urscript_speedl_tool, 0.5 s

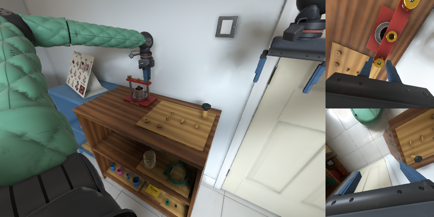R 349 151 376, 0 100 0, -74 0 68, 110. L -96 288 789, -1 100 0, 31 0 95, 38. Camera 1260, 0 54 84, 100 0 0

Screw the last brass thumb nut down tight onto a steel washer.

speedl(in_tool([-0.001, 0.000, 0.000, 0.00, 0.00, 0.00]), a=5) # right
rq_move(0) # right
speedl(in_tool([-0.002, -0.001, 0.000, 0.01, 0.02, -2.08]), a=5) # left
rq_move(168) # left
